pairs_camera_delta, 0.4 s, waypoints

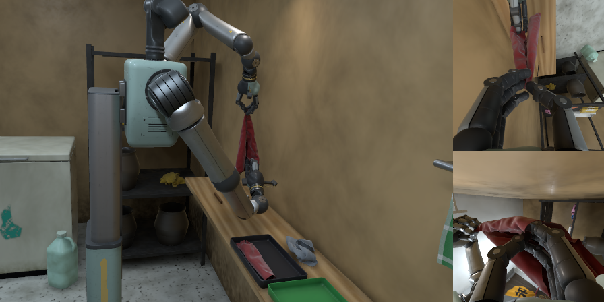R 115 50 1722, -8 -72 69, -11 70 71, 0, tips 0 -5 146, 23 -5 144, 0 10 149, -23 -3 145. L 88 -180 1672, -4 79 62, -100 -7 3, 0, tips 0 4 142, 23 -5 145, 0 -11 147, -23 -5 145. Base. Camera 691, 6 -97 -23

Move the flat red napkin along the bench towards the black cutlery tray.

R: position x=+5 y=+1 z=-19 rotation rx=-4.0 ry=-4.3 rz=+0.4 thumb thumb_x=+0 thumb_y=+12 thumb_z=-6 index index_x=+0 index_y=+0 index_z=+0 middle middle_x=+0 middle_y=-14 middle_z=-6 ring ring_x=+0 ring_y=+0 ring_z=+0 | L: position x=+1 y=+6 z=+3 rotation rx=-2.4 ry=-0.1 rz=-0.5 thumb thumb_x=+0 thumb_y=-3 thumb_z=-2 index index_x=+0 index_y=+0 index_z=+0 middle middle_x=+0 middle_y=+6 middle_z=-2 ring ring_x=+0 ring_y=+0 ring_z=+0 | base forward=+0 left=+0 turn_left=+0.0
